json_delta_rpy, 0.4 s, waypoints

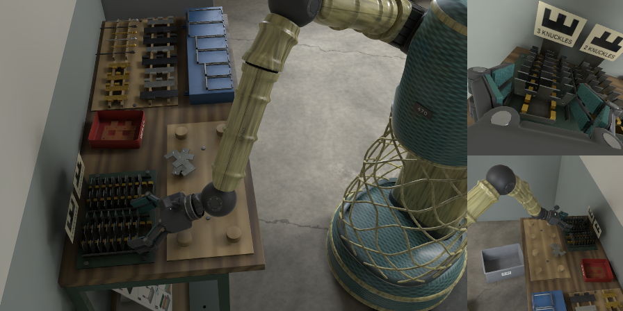R 1005 -215 42, 78 -49 -39, -53 -85 1, 108. Camera 1198 470 1038, -40 -54 -74, -80 60 -1

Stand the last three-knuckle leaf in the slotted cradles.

{"arm": {"position": {"x": -4.4, "y": 1.4, "z": 5.5}, "rotation": {"roll": 0.0, "pitch": -0.1, "yaw": 0.0}, "grip": 0.95}}
